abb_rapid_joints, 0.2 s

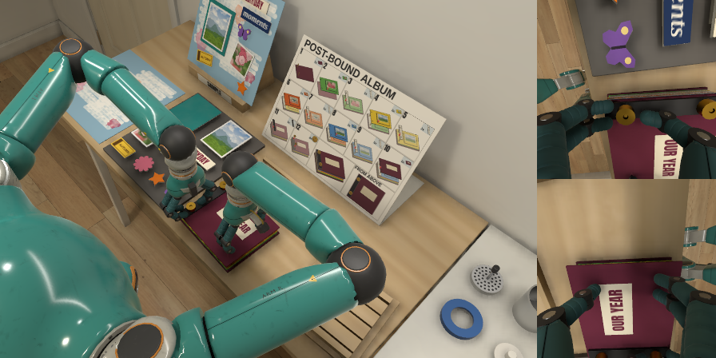R joints 111 55 -79 117 93 -83 -87, 427 -78 48, 0 1 -100, -99 12 1, 72, tips 0 -44 145, 12 45 146, -12 44 146. L joints 117 54 -87 121 -87 77 77, 399 69 37, 0 0 -100, 97 -25 0, 31, tips 0 25 130, 12 -23 131, -12 -24 130. Torso joints 388. Base. Camera 45 -484 963, 46 41 -79, 66 -75 1
T_ROB_R: MoveAbsJ [111.4,55.4,-79.5,116.7,92.8,-82.7,-87.3], vmax, fine, tool0;
T_ROB_R: g_MoveTo 71.6;
T_ROB_R: Set_thumb [0.0,-44.3,145.2];
T_ROB_R: Set_index [11.5,44.9,145.9];
T_ROB_R: Set_middle [-11.5,44.1,145.9];
T_ROB_L: MoveAbsJ [116.5,54.2,-86.9,121.3,-87.1,77.3,77.2], vmax, fine, tool0;
T_ROB_L: g_MoveTo 31.4;
T_ROB_L: Set_thumb [0.0,25.0,129.5];
T_ROB_L: Set_index [11.5,-23.2,130.6];
T_ROB_L: Set_middle [-11.5,-24.0,130.4];
Set_torso [387.7];
Set_base [0.0,0.0,0.0];

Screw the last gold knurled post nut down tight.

T_ROB_R: MoveAbsJ [110.8,55.4,-80.1,117.3,91.2,-82.1,-86.7], vmax, fine, tool0;
T_ROB_R: g_MoveTo 72.9;
T_ROB_R: Set_thumb [0.0,-45.3,145.4];
T_ROB_R: Set_index [11.5,44.6,147.0];
T_ROB_R: Set_middle [-11.5,44.8,146.2];
T_ROB_L: MoveAbsJ [117.3,54.2,-87.6,120.8,-86.2,76.9,105.6], vmax, fine, tool0;
T_ROB_L: g_MoveTo 31.6;
T_ROB_L: Set_thumb [0.0,24.9,129.5];
T_ROB_L: Set_index [11.5,-24.2,129.9];
T_ROB_L: Set_middle [-11.5,-24.1,130.5];
Set_base [0.1,0.1,0.0];
